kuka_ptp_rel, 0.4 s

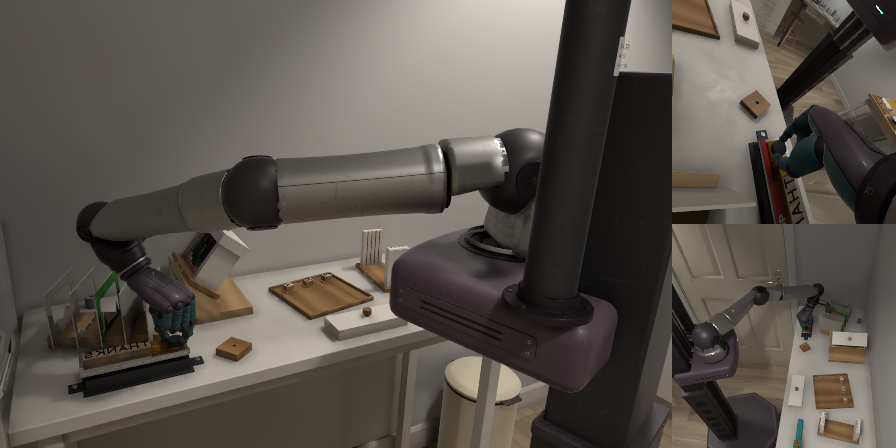R joints -47 96 -68 32 63 108 163, 534 276 63, 0 -1 -100, -83 -55 0, 11, tips 15 28 124, 15 63 125, 6 45 62, -10 43 56, -22 42 51. Torso joints 797. Base. Camera -237 653 533, 67 -68 -29, -70 -71 4

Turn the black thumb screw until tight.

PTP_REL {A1 0.18, A2 0.34, A3 -1.01, A4 -0.48, A5 1.11, A6 0.34, A7 0.61}
GRIP(9.6)
SET_thumb({thumb_x -2.9, thumb_y -15.6, thumb_z 4.1})
SET_index({index_x -2.0, index_y 13.6, index_z 4.0})
